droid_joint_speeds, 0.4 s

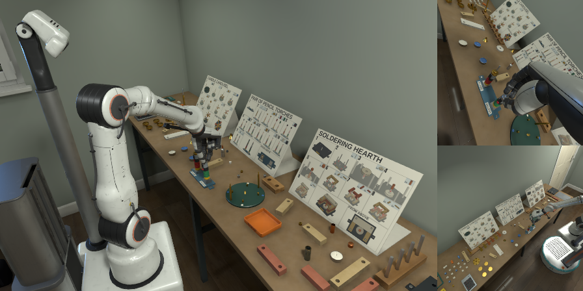R joints -47 -1 123 1 24 -16, 405 411 136, 0 0 -100, 63 77 0, 9, tips 21 52 176, 33 83 177, 9 81 177, -14 60 84, -31 58 76. Torso joints 457. Base. Camera 153 -734 827, 24 85 -48, 95 -30 -7

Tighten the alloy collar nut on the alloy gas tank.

[-0.22, -0.02, 0.02, -1.35, 0.16, 1.86, 1.00, 0.000, 0.000, 0.000, 0.000, 0.000, 0.000, 0.000, 0.000, 0.000, 0.000, 0.000, 0.000, 0.000, 0.000, 0.000, 0.000, 0.000, 0.000, 0.000]
